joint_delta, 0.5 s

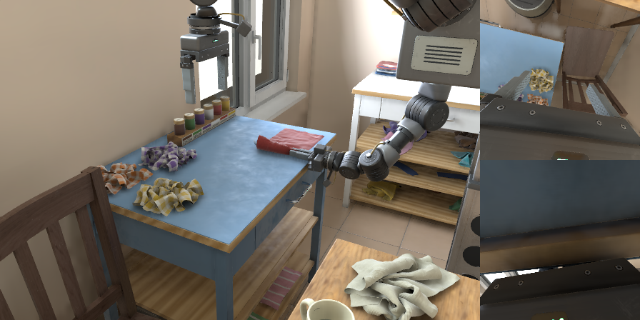R joints 1 1 -52 56 56 20 -156, 487 -116 775, 100 1 1, -1 100 -9, 8. L joints -40 134 26 112 -57 22 144, 467 427 1137, 0 0 -100, 0 100 0, 110. Torso joints 845. Base. Camera -41 1144 1385, 46 -78 -43, -86 -51 -1

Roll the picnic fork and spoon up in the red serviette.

R490497521517487498554498 L500500500500500501500500 B500500500
